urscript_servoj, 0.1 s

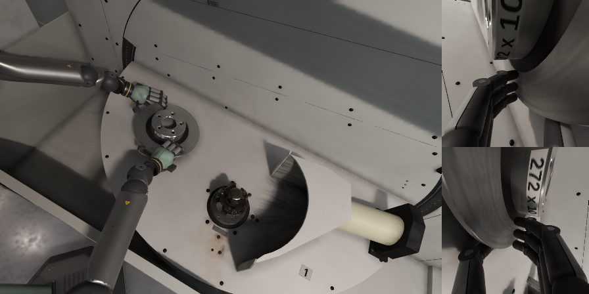R joints 75 -20 -104 49 -17 -25 100, 655 366 40, 61 59 -53, 38 37 85, 16, tips 0 -30 147, 23 7 145, 0 4 144, -23 0 142. L joints 57 82 -85 77 -5 18 81, 650 592 40, 83 -23 -52, -50 13 -86, 5, tips 0 20 145, 23 -3 145, 0 -3 144, -23 -2 143. Torso joints 812. Camera 561 -96 893, 27 44 -86, 94 -29 15
servoj([1.3120, -0.3542, -1.8184, 0.8559, -0.2959, -0.4376, 1.7487]) # right
rq_move(222) # right
set_thumb([0.000, -0.030, 0.147]) # right
set_index([0.023, 0.007, 0.145]) # right
set_middle([0.000, 0.004, 0.144]) # right
set_ring([-0.023, 0.000, 0.142]) # right
servoj([1.0021, 1.4285, -1.4789, 1.3399, -0.0794, 0.3131, 1.4093]) # left
rq_move(245) # left
set_thumb([0.000, 0.020, 0.145]) # left
set_index([0.023, -0.003, 0.145]) # left
set_middle([0.000, -0.003, 0.144]) # left
set_ring([-0.023, -0.002, 0.143]) # left
set_torso([0.812])

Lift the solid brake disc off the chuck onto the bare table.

servoj([1.3292, -0.3151, -1.8006, 0.9120, -0.3283, -0.4526, 1.7556]) # right
rq_move(226) # right
set_thumb([0.000, -0.025, 0.145]) # right
set_index([0.023, 0.011, 0.145]) # right
set_middle([0.000, 0.008, 0.144]) # right
set_ring([-0.023, 0.004, 0.142]) # right
servoj([1.0128, 1.4289, -1.4742, 1.3408, -0.1143, 0.3119, 1.4056]) # left
rq_move(255) # left
set_thumb([0.000, -0.006, 0.133]) # left
set_index([0.023, 0.006, 0.141]) # left
set_middle([0.000, 0.005, 0.140]) # left
set_ring([-0.023, 0.005, 0.140]) # left
set_torso([0.813])
